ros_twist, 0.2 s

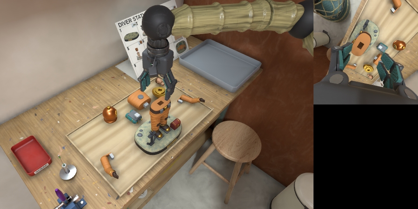R 742 -84 233, -1 -2 -100, 95 31 -2, 79. Base. Camera 373 309 725, 47 -50 -73, -71 -71 3

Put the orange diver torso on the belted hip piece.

twist: {linear: {x: 0.158, y: -0.038, z: -0.051}, angular: {x: 0.01, y: 0.17, z: 1.05}}
gripper: {position: 0.090}
cmd_vel: {linear: {x: 0.000, y: 0.000}, angular: {z: 0.00}}
